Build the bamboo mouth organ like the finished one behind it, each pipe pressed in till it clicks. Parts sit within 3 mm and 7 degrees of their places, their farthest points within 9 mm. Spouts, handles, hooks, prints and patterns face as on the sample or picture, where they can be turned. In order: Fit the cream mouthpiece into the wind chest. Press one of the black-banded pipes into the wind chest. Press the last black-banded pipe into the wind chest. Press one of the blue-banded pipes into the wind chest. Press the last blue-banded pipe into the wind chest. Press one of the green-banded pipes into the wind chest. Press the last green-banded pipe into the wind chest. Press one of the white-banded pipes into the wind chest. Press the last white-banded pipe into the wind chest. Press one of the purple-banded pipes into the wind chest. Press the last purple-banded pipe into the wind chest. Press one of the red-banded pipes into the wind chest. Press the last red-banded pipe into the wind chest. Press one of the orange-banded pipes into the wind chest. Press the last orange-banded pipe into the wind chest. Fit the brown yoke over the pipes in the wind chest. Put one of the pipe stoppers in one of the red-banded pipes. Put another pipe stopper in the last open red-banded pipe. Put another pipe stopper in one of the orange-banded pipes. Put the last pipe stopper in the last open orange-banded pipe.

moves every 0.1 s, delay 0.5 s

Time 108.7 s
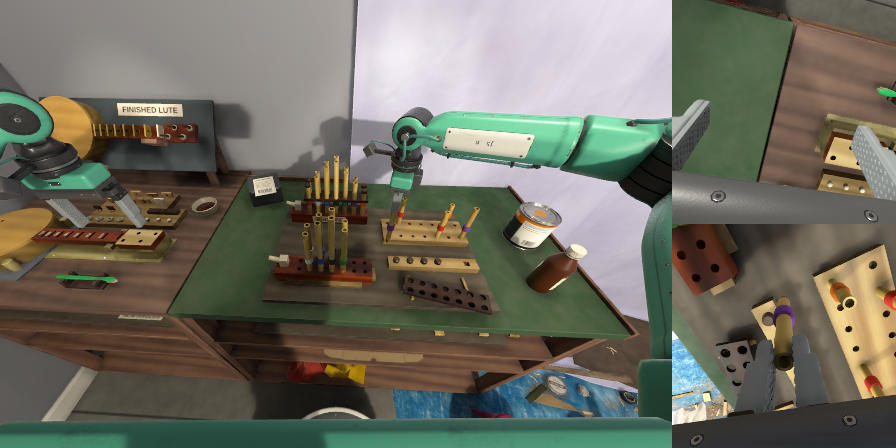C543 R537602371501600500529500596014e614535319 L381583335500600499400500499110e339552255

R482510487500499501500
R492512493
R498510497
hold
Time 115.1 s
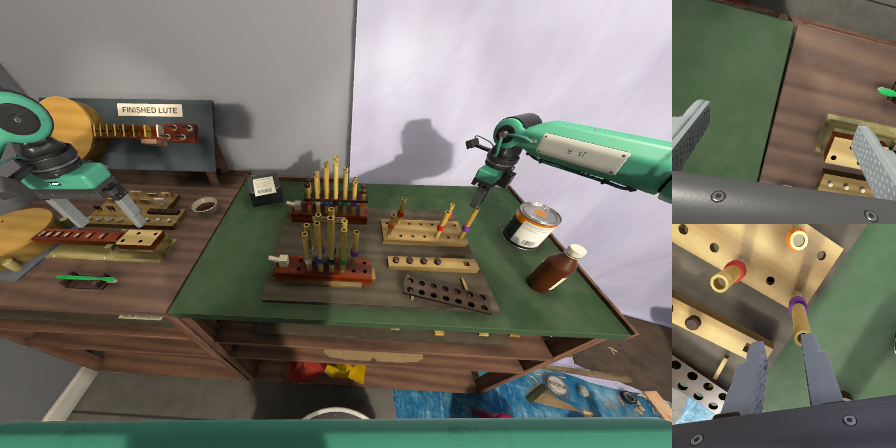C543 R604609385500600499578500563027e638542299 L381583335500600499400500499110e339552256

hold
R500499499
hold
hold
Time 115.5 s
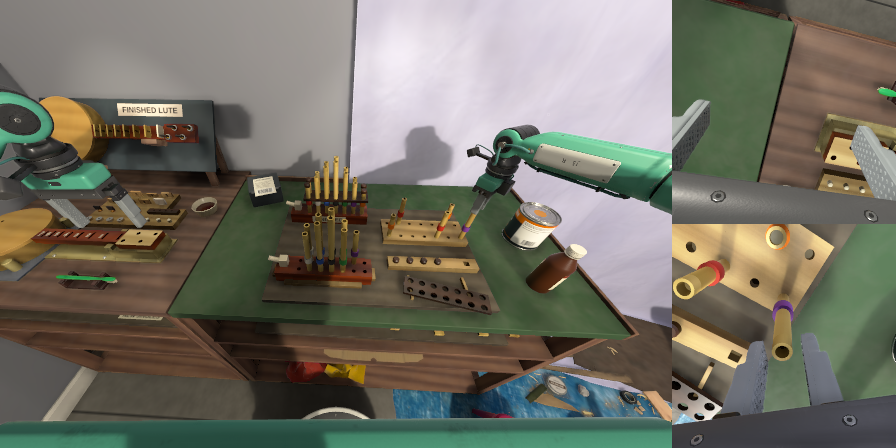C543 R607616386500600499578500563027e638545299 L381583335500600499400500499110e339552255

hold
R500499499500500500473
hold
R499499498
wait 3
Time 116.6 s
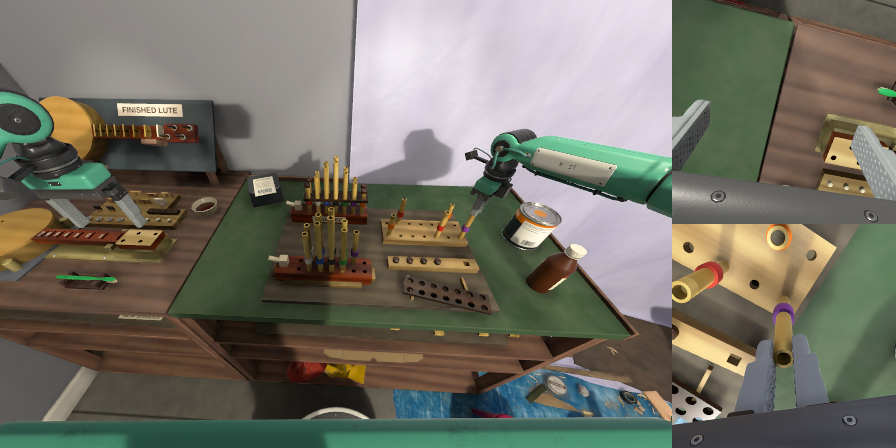C543 R606618386501600499578500563014e638546299 L381583335500600499400500499110e339552255

R486487491
R476489485
R466491480e498492501
R459492477e496491503
R455493476
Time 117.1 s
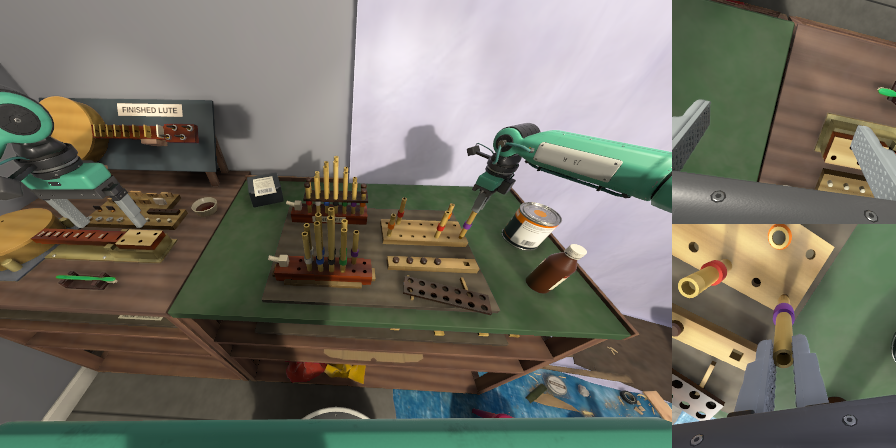C543 R606613385501600499578500563014e638544299 L381583335500600499400500499110e339552255

R454494475
R456495475
R457496475
R456496475e489493511
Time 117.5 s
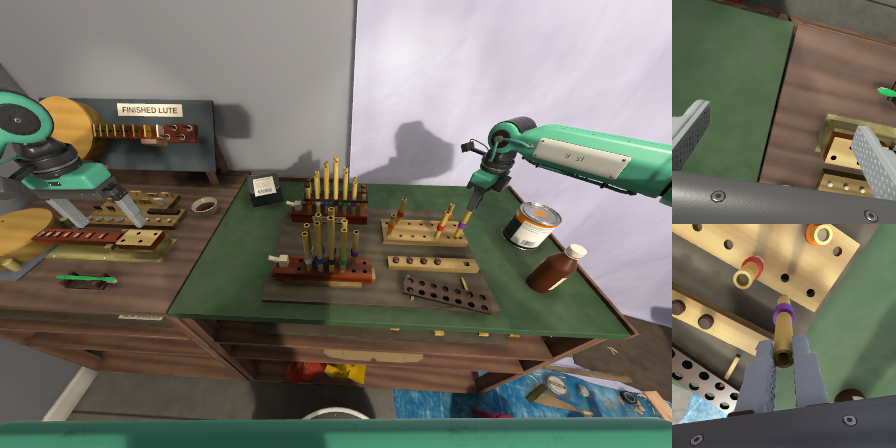C543 R596609380501600499578500563014e639542298 L381583335500600499400500499110e339552255

R456495475e486490513
R456495475
R455495475
R455495477
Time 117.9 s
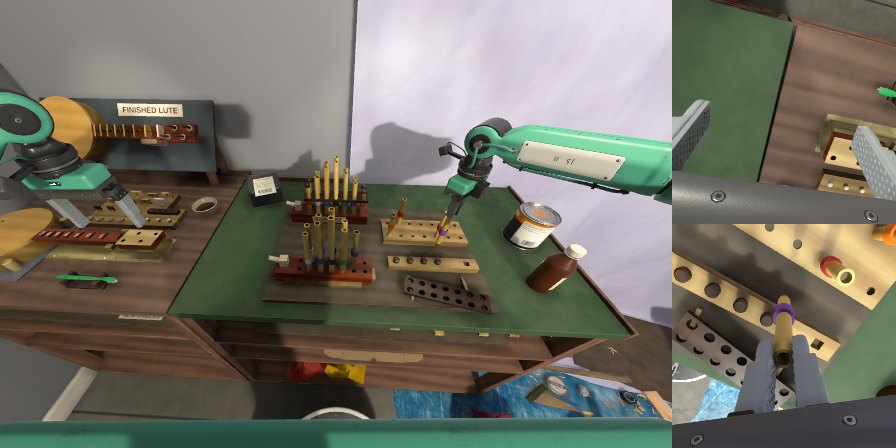C543 R577606369501600500578500563014e637539299 L381583335500600499400500499110e339552256

R454495479
R452495483e469490523
R451495488e464489524
R452496492501500500500
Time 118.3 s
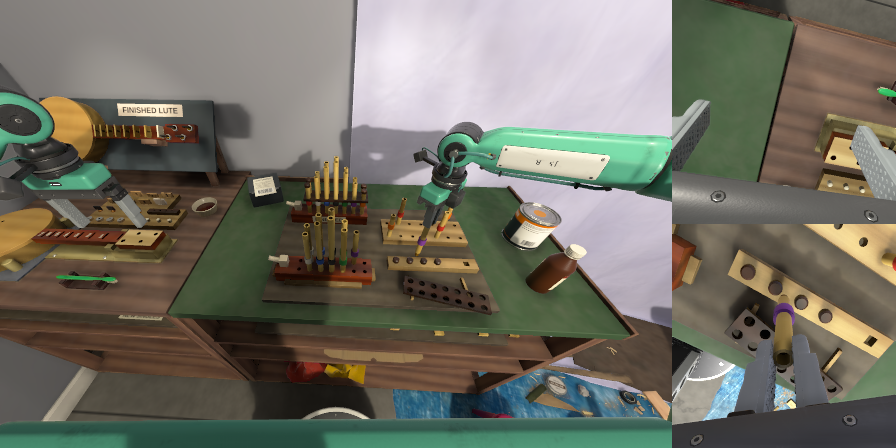C543 R557605359501600500578500563014e632536304 L381583335500600499400500499110e339552256

R455498494
R463501496
R471505497
R481508498
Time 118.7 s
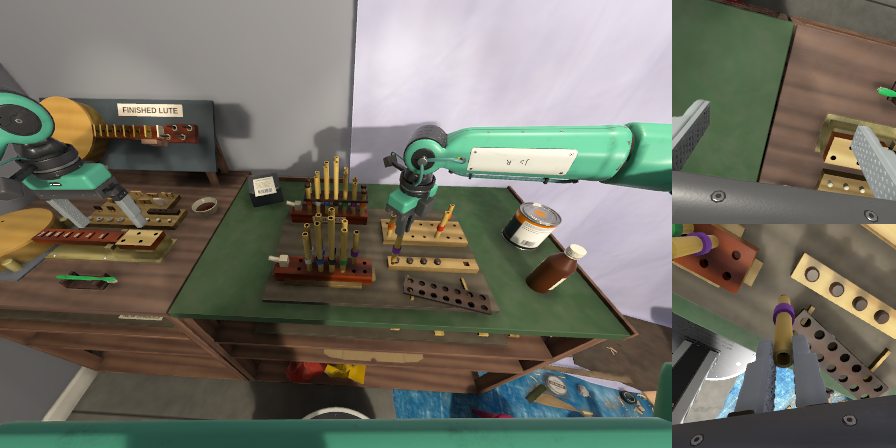C543 R537603350501600499578500563014e621532313 L381583335500600499400500499110e339552256

R492511498
R498509498
R501504499
R501500499
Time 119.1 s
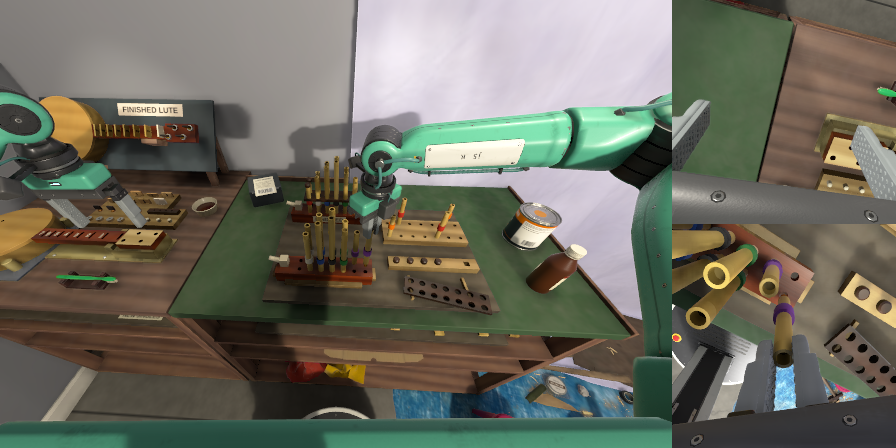C543 R518602347501600500578499563014e606529322 L382583335500600499400500499110e340552256

hold
hold
R501500499
R501502499
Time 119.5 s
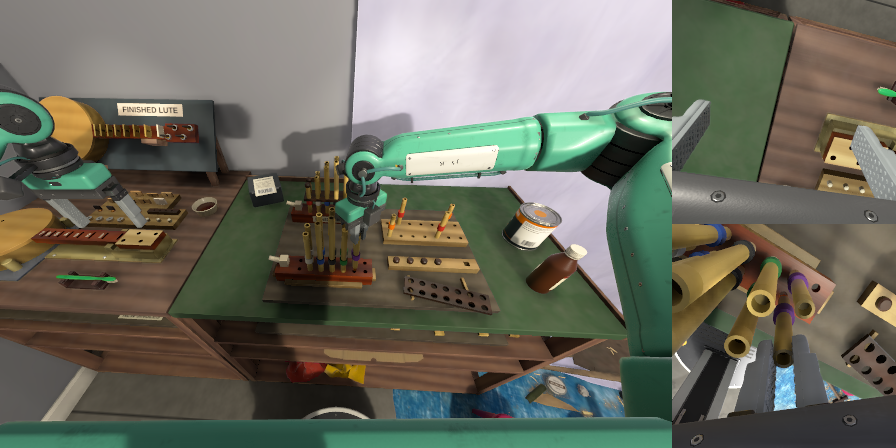C543 R512607347501600500578499562014e600531325 L382583335500600499400500499110e340552256

R500503499
R500503499
R501503499
R502504498
R502504498
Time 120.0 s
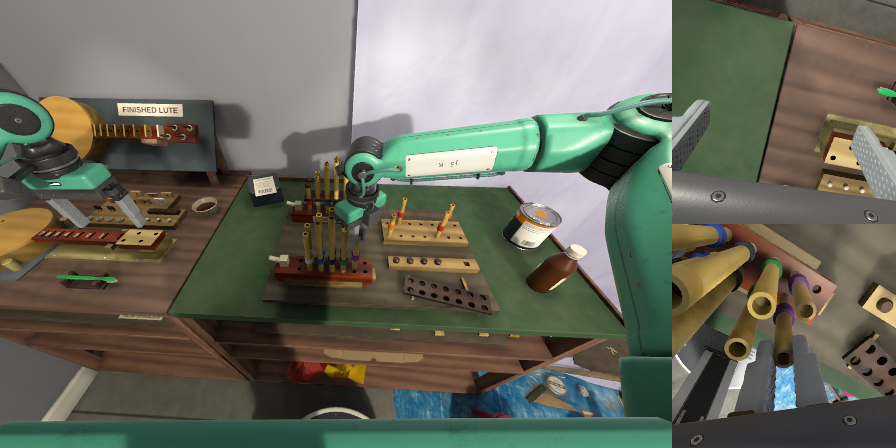C543 R512607347501600500578499563014e600532325 L382583335500600499400500499110e340552256

R501503499
R501501499
hold
hold
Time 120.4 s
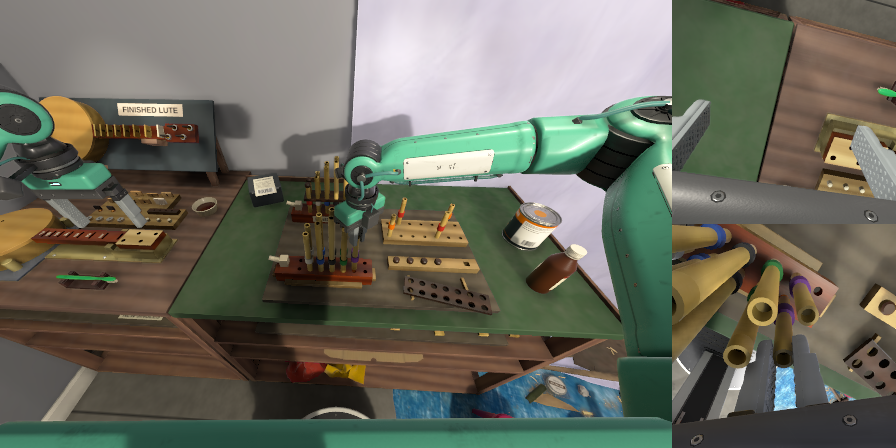C543 R511609347501600500578499563014e600533325 L382583335500600499400500499110e340552256

hold
hold
hold
R502499499
hold
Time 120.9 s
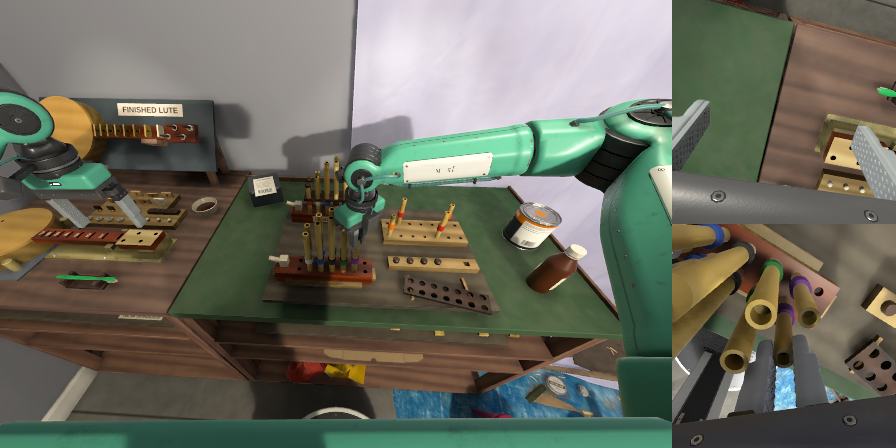C543 R511610347501600500578499563014e600533325 L382583335500600499400500499110e340552256

hold
R502502499
R502506500500500501500
R502509500
R501511499e497504502
R501514499
R501520499
R502520499499500500500
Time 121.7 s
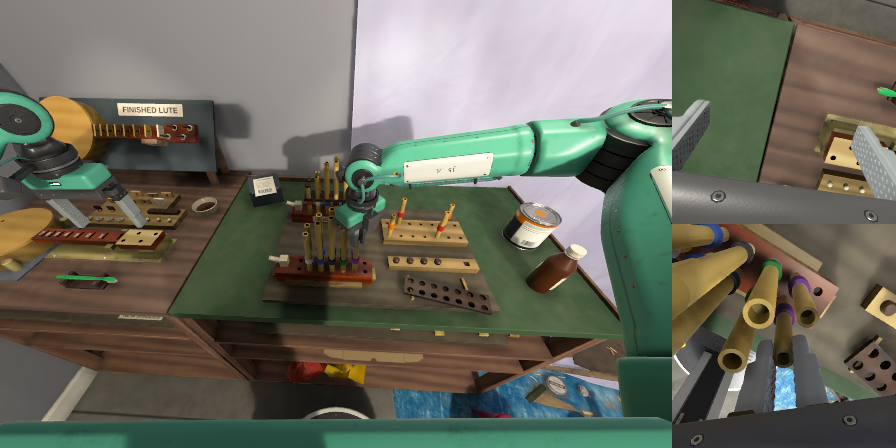C543 R512610347501600500578499563014e600534325 L382583335500600499400500499110e340552256

R502517499
R502509499
R502502498
R502501498
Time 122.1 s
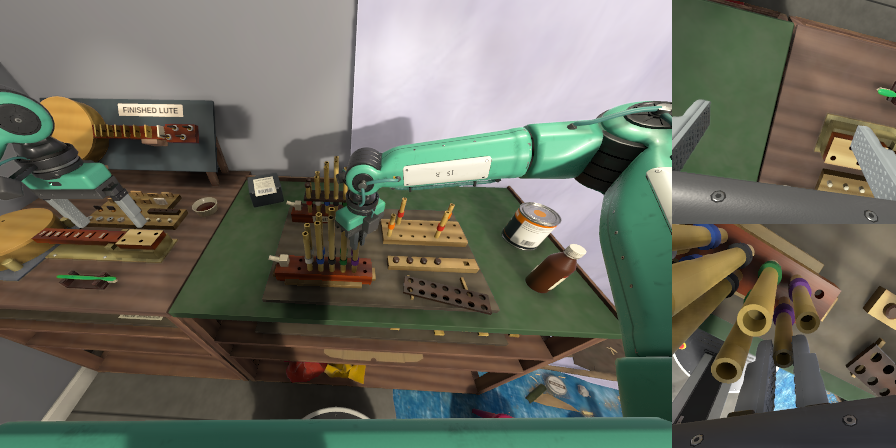C543 R512612348500600501578500562014e600534326 L382583335500600499400500499110e340552256

hold
hold
hold
R501499499500500500500
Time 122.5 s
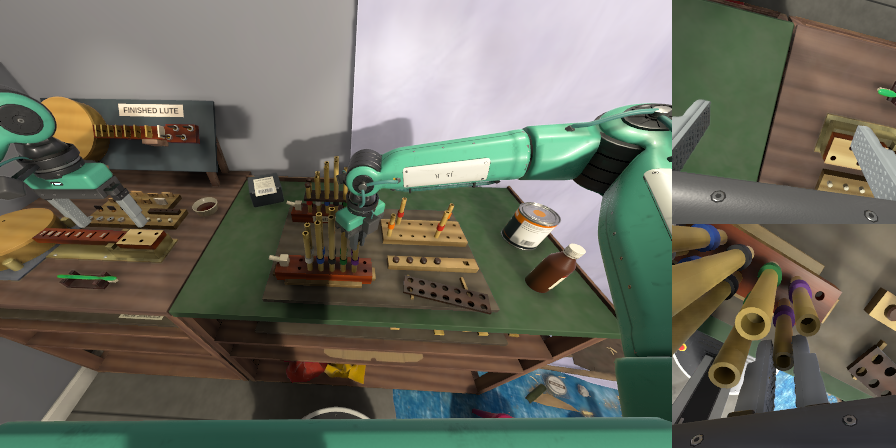C543 R512613348499600501578500562014e600535327 L382583336500600499400500499110e340552257

hold
hold
hold
R501499499500500500513
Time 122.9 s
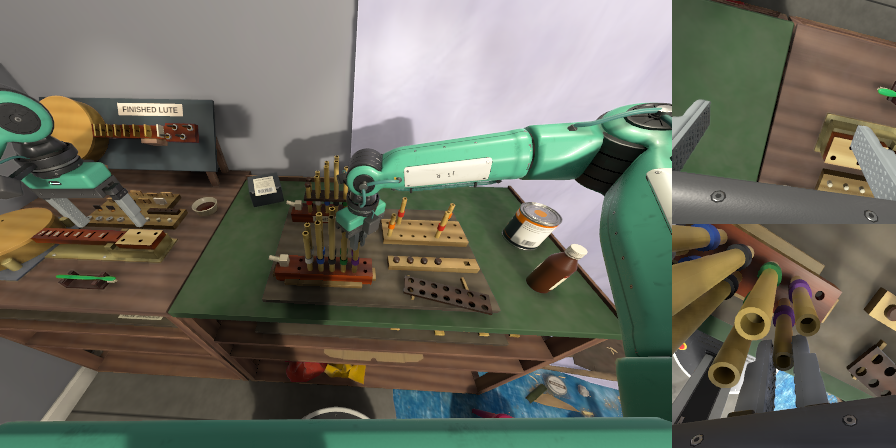C543 R512613347499600501578500562014e600535326 L382583335500600499400500499110e340551256

hold
R502500498
R502500498499500500500
hold
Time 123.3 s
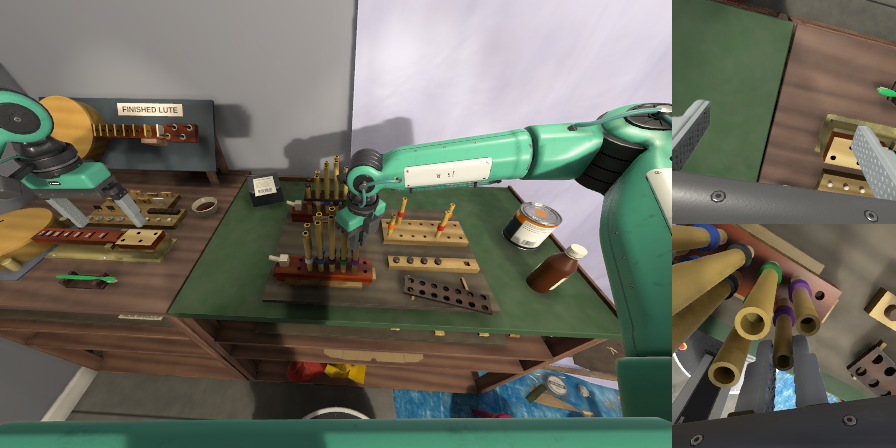C543 R512613347499600500578500562014e600535325 L382583335500600499400500499110e340551256

R501498499
R501497499
R501492499
R501486499
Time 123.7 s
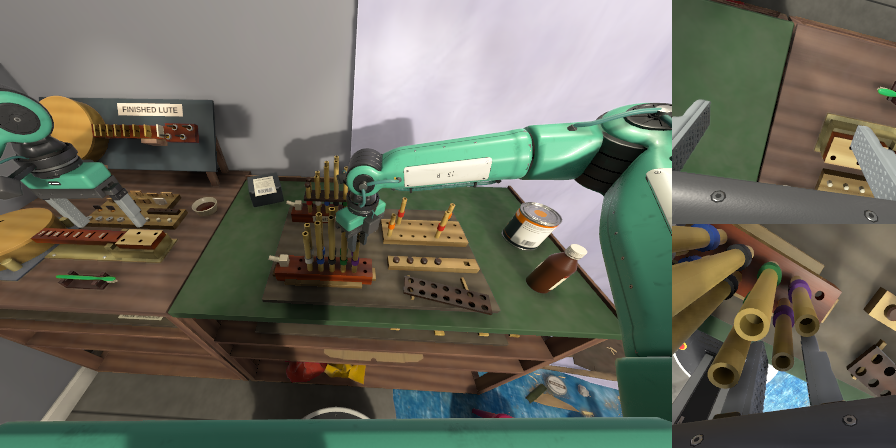C543 R512613347499600500578500562027e600535325 L382583335500600499400500499110e340551256

R503484499
R506485501
R511489504
R515494507
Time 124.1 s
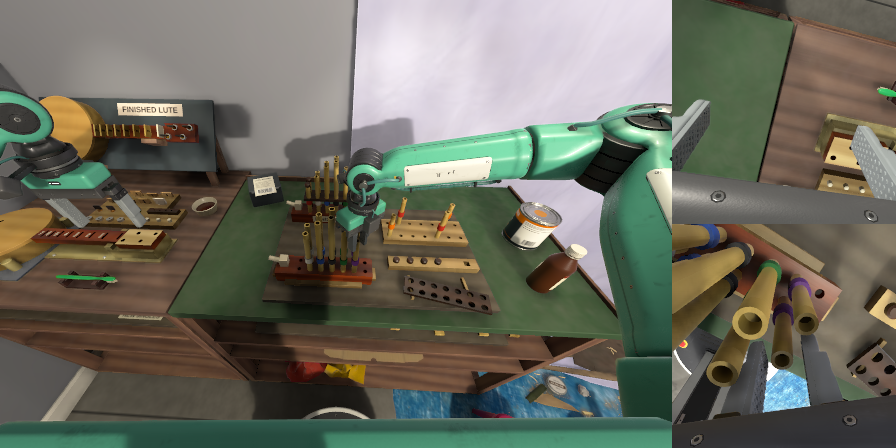C543 R512613347499600499578501562027e601535325 L382583335500600499400500499110e340551256

R521497510
R526498512
R534500517
R541502521500500499500e522504488
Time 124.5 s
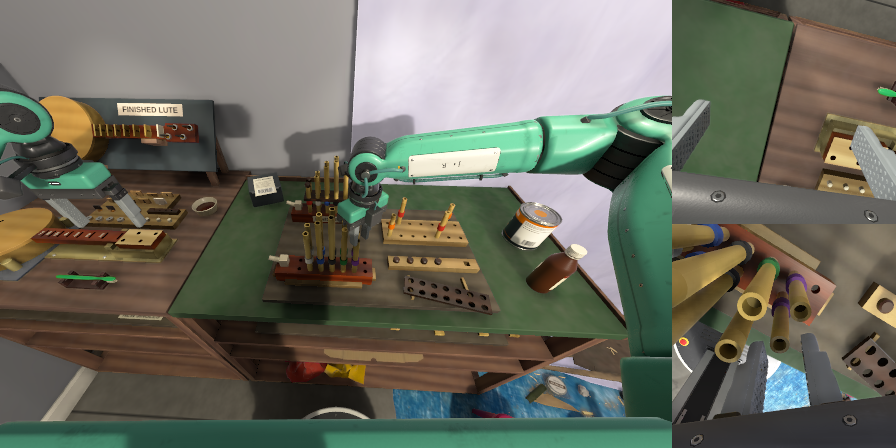C543 R513607347499600499578501562027e602532324 L382583335500600499400500499110e340551256

R544503522
R544503522
R545504522
R547504522
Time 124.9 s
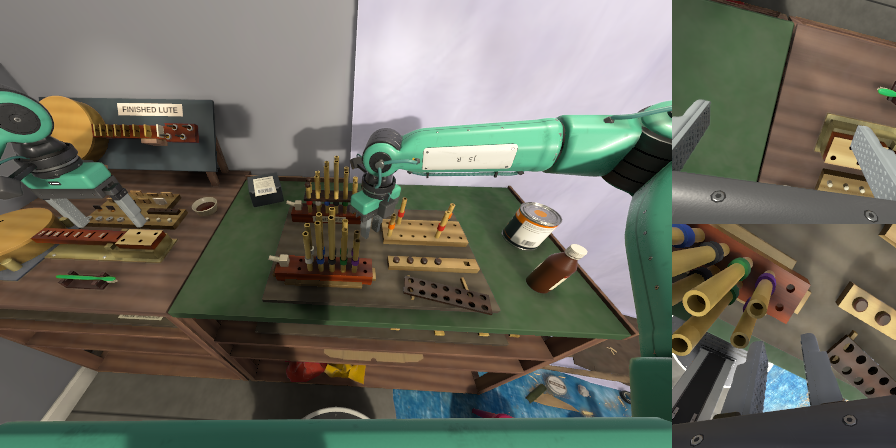C543 R521605352499600499578501562027e608533321 L382583335500600499400500499110e340551256

R548504523
R548504523e514504489
R548504523
R547504522
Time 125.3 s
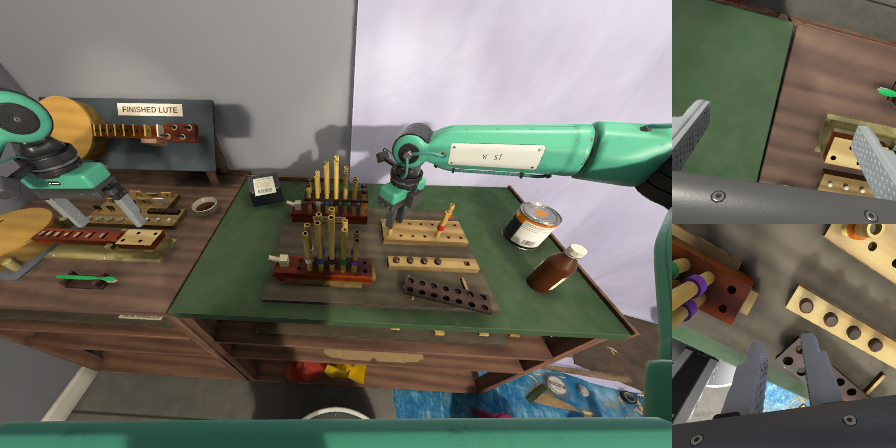C543 R539606362500600499578501562027e618535316 L382583335500600499400500499110e339551256

R545506521
R542507520
R534510516501500499500
R526512512
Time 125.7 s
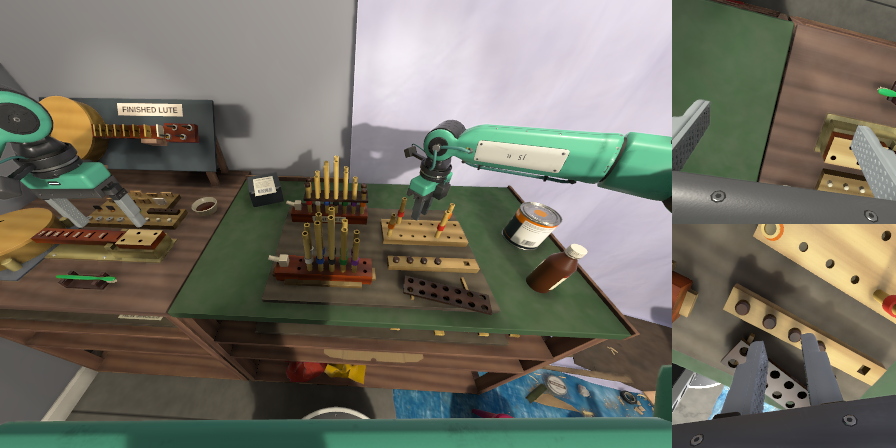C543 R559609373500600499578501562027e626538310 L381583335500600499400500499110e339551256

R516515507
R507517502
R502516500
R500514499
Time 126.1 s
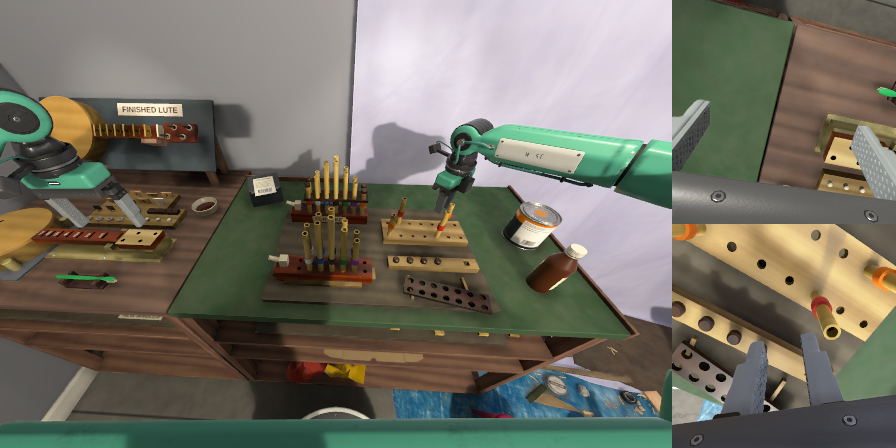C543 R578611383500600499578501562027e631542307 L381583335500600499400500499110e339551256

R500509499
hold
hold
R500499498
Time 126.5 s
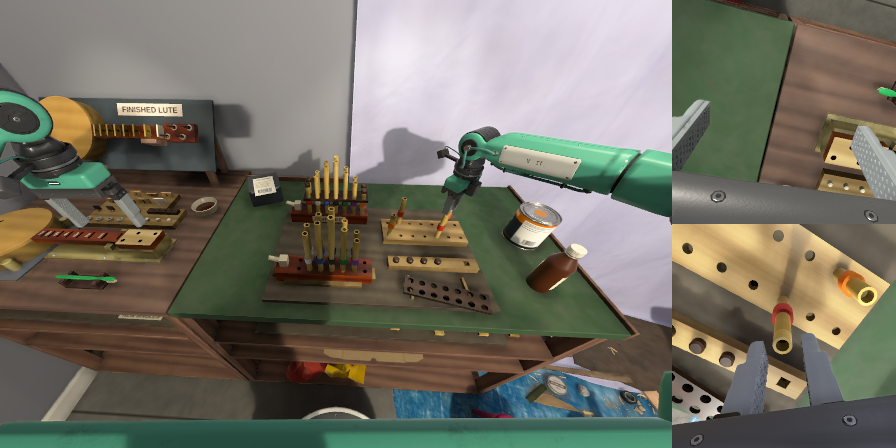C543 R586618387501600499578500562027e631545307 L381583335500600499400500499110e339551255

R500499498500500500473
hold
R499499498
hold
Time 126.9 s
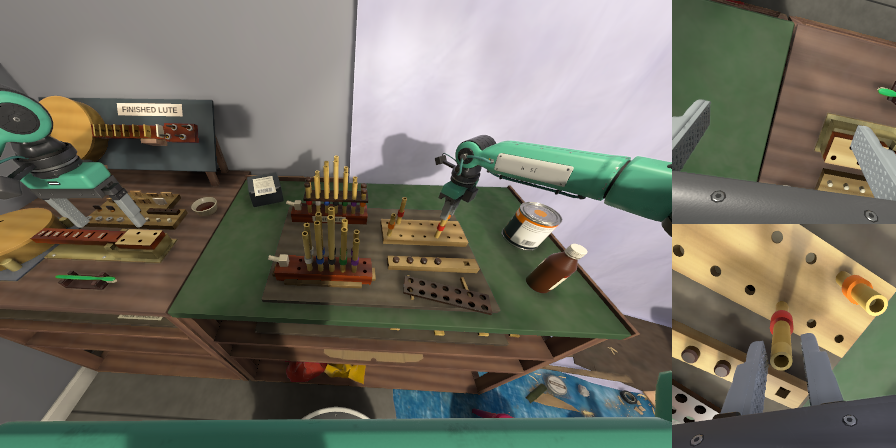C543 R586622387501600500578499562027e631547307 L381583335500600499400500499110e339551255

hold
R500493499e497495502
R500484499
R497480498
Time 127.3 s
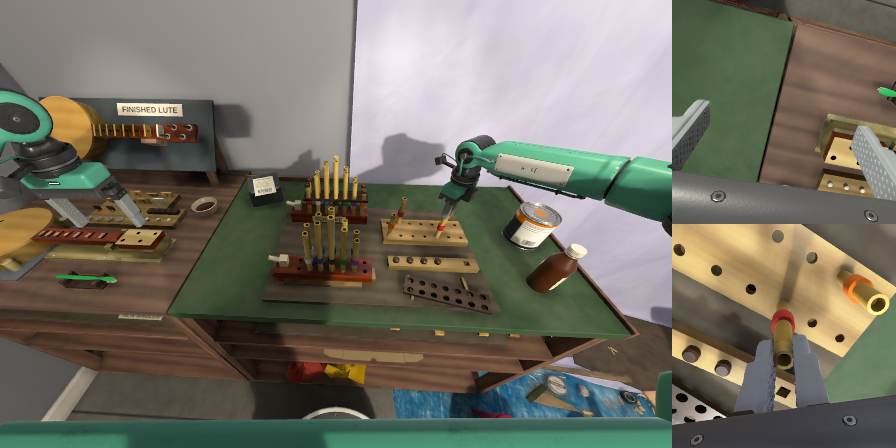C543 R586622387501600499578499562014e631547307 L381583335500600499400500499110e339551256

R491483496
R480485495500498500500
R467487493500495500500
R457489491500492500500
